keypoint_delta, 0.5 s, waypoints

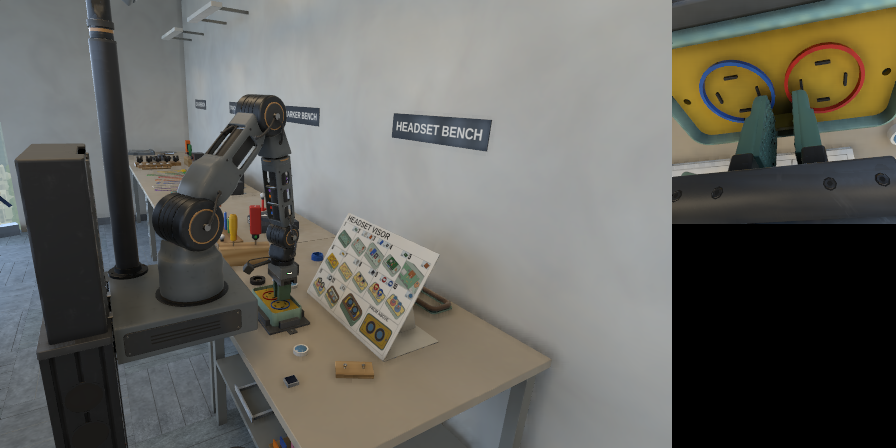R -135 551 1071, 0 100 0, -53 0 85, 17. Base. Camera 610, 1 29 96, 100 -5 0

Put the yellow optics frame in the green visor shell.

R500500500508500487492500513 B500500500
